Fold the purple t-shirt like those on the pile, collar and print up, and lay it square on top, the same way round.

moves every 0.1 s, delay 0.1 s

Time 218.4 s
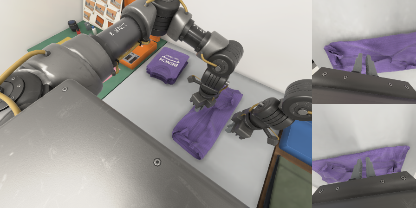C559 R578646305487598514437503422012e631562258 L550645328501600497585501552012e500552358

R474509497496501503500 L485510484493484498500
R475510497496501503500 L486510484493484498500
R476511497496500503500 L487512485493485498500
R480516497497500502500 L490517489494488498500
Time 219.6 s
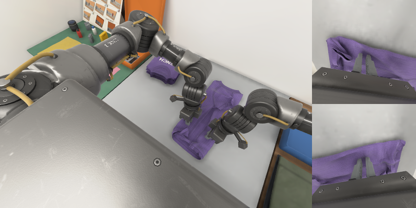C559 R562660303482598506436493423012e622574265 L542660320509598484564507576012e489569362

R501503499 L500503500
R501506500 L500506500
R500507500 L500507500
R499504500 L500504500
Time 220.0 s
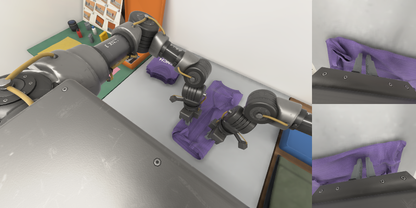C559 R562661303482598506436493423012e621575265 L542661320509598484564507576012e489570361

R500502500 L500502500
R500502500
hold
hold
R495501494500500500540 L495501495500500500540
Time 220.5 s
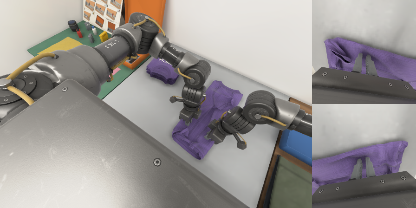C559 R562662303482598506436493423012e621575265 L542662320509598484564507576012e489570361

R491501489500500500540e499500501 L491500489500500500540
R489501486500500500540 L489500486500500500540
R489500487499500500540 L489500487500500500540
R490500488499500501540 L490500489499500500540
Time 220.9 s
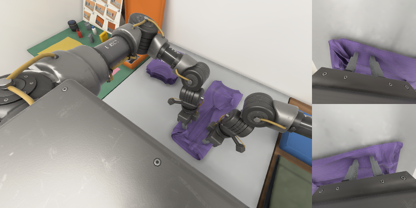C559 R559662299483598506436494423049e621575265 L539661316509598484564506576049e488571362

R491501489500500501540 L491500490499500501540
R493501491500500500534 L492500491500500501533
R494501492 L493501492
L496501495
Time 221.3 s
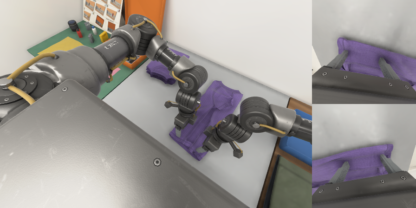C559 R556661295483598506436494423104e620576266 L536661312509598484564506576103e488572362

R498502498499500501497 L498501498499500500500
hold
hold
R500501499
